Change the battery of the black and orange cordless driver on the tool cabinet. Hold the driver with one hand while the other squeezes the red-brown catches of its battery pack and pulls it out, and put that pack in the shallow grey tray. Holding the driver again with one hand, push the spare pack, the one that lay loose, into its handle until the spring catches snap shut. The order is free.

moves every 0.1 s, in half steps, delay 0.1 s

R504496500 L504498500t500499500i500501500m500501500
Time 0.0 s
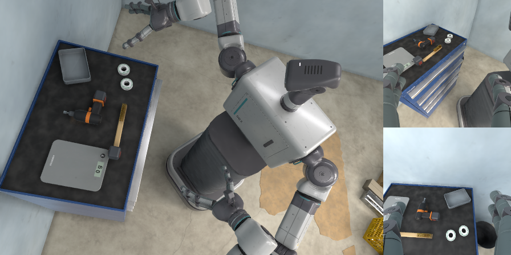C566 R493687406419558501501500600126t500425646i512574647m488574647e575689485 L560707288457552574587501550126t500575645i512426647m488426647e640751230

R502502499500498500500t500501500i500499500m500499500 L498500505
R498510501500494500500i500499500m500499500 L489506511500498500500
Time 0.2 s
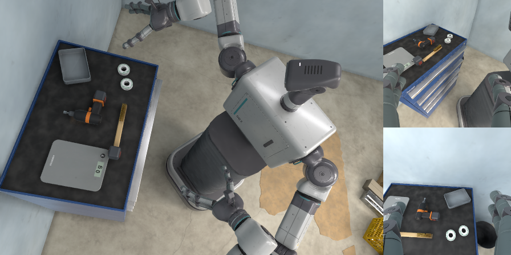C566 R493687406419558500501500600126t500425646i512574647m488574647e575689485 L560707288457552574587501550126t500575646i512427647m488427647e640751230

R494524502502486499500 L472514522500494500500t500499500i500501500m500501500
R490538502502478499500t500512504i500491503m500491503 L459522536497492499500t500489504i500509503m500509503
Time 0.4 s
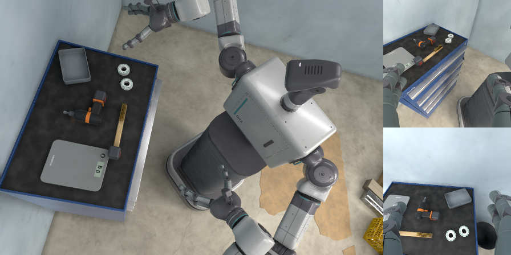C566 R492689406419558498498500600126t500426646i512573647m488573647e576690485 L558709289456552574586501551126t500574645i512427647m488427647e639751230

R486548503501472497500t500502500i500498500m500498500 L447528545497490497500t500497500i500503500m500503500
R484550504501470497500t500507502i500495502m500495502 L444528547499488498500t500493502i500505502m500505502
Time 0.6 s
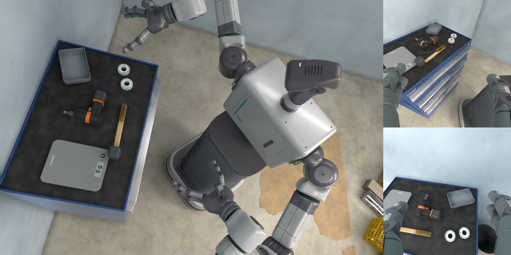C566 R490694406420559491488499599121t500431647i512569648m488569648e579694487 L552712294454553572585501553121t500569647i512431648m488431648e637752232

R482552503501470497500t500517503i500487503m500487503 L440530548499488498500t500483503i500513503m500513503
R483552501504470498500t500501498i500499498m500499498 L442532548497488499500t500499499i500502499m500502499
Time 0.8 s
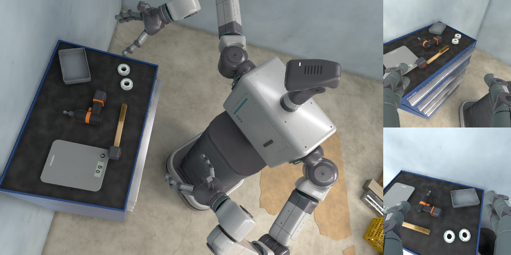C566 R488700406422560482477499597118t500433648i512568648m488568648e583698489 L545715299452554569582500557117t500567647i512433648m488433648e633752233

R483552501504470498500t500497497 L442532548497488499500t500503497i500499498m500499498
R484552502501470497500t500494496i500504497m500504497 L444530547499488498500t500506496i500496497m500496497
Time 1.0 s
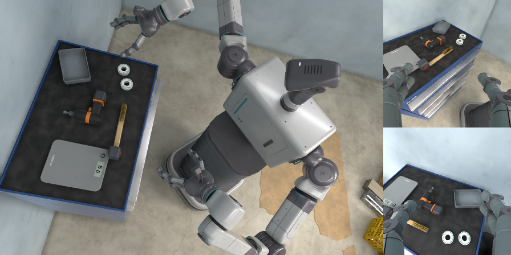C566 R486706406425561474466498594106t500439648i512562649m488562649e586701489 L538719305449555566580500561105t500561648i512438649m488438649e629752236

R484552502501470497500t500500499i500499499m500499499 L444530547499488498500t500500498i500500498m500500498e461504531
R486550502503470497500t500504500i500496500m500496500 L444532547497490499500t500496499i500503499m500503499e460504534
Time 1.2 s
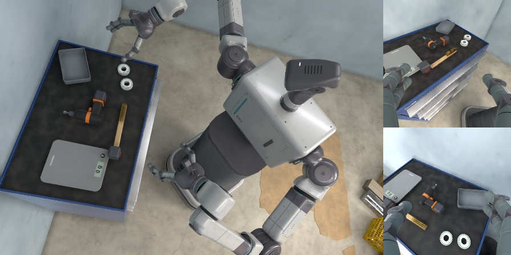C566 R484713406429562466455498589113t500435646i512565647m488565647e588704490 L531723310447556564577500564112t500565646i512435647m488435647e625752238

R484550502504472498500t500506500i500496500m500496500 L442530548497490499500t500494500i500504500m500504500
R483552501502472499500t500504500i500496500m500496500 L442530548497488499500i500505500m500505500
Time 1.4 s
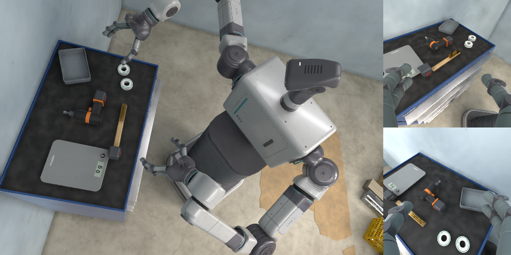C566 R482719407434563459445498584108t500437646i512563647m488563647e588707490 L524727315445557561575500567107t500562645i512438647m488438647e621752242

R483550501501470497500i500496500m500496500 L445530546497488499500i500505500m500505500
R483552501503470497500t500501500i500496500m500496500e477532501 L444530547499488498500t500498500i500505500m500505500
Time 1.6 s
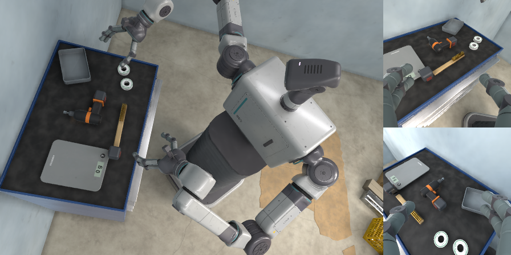C566 R479725406440564452436498577103t500440646i512560647m488560647e587709490 L517731321443558558571500570102t500559646i512440647m488440647e616752245

R483552501504470498500t500506500i500496500m500496500e474530500 L444530547499488498500t500494500i500505500m500505500
R483552501502470499500t500502500i500496500m500496500 L442532548497488499500t500498500i500505500m500505500
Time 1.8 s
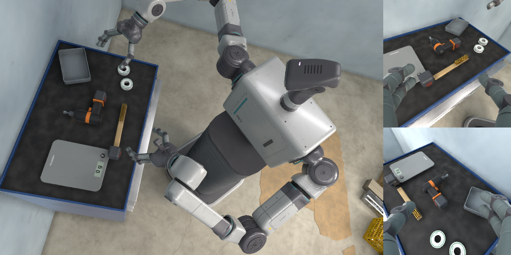C566 R477731406446565446428498569100t500441646i512558647m488558647e585712490 L510734326441559556568499573098t500558646i512443647m488443647e612751249

R483550501502470499500t500507500i500496500m500496500 L444528547498488501500t500493500i500505500m500505500
R483550501503472497500t500502500i500495500m500495500 L444528547499488498500t500498500i500505500m500505500e462496550
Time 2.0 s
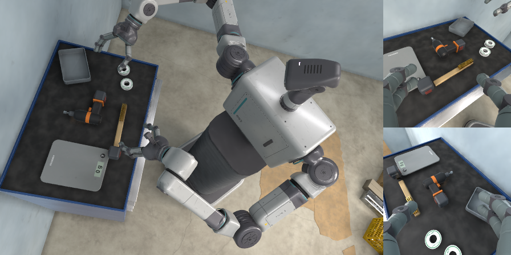C566 R475737407453565441420498560095t500444646i512556647m488556647e582715490 L503738331439560552565499576092t500556646i512446647m488446647e608750254

R484550498503472497500t500507500i500495500m500495500 L444530547499488498500t500493500i500505500m500505500
R484552498502470499500t500501500i500495500m500495500 L444530547497490499500t500498500i500505500m500505500
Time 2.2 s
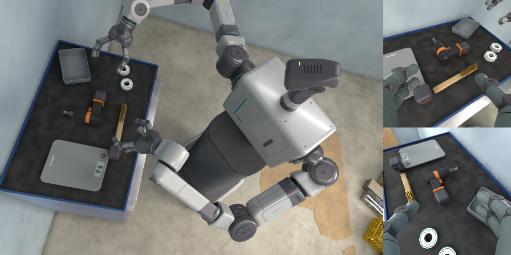C566 R473743406461567437414499551089t500446646i512553647m488553647e578717490 L497742337438560550562499579087t500553646i512449647m488449647e604749259

R484554492502470499500t500506500i500495500m500495500 L444534547497490499500t500493500i500505500m500505500
R488556481504472498500t500506500i500495500m500495500 L445540546497488499500t500498500i500505500m500505500
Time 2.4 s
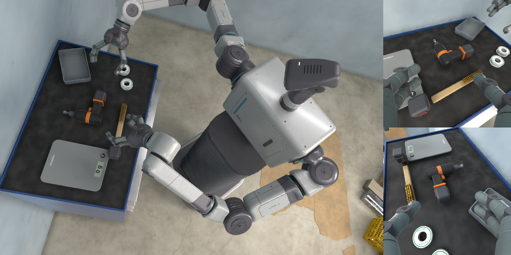C566 R471750406469567433409499541084t500449646i512550647m488550647e574718489 L490746342436561547559499581081t500550646i512452647m488452647e599748265

R492558469504472498500t500508500i500495500m500495500 L448552547497488499500t500498500i500505500m500505500
R493558462502472499500i500495500m500495500 L454558547498490501500t500499500i500505500m500505500
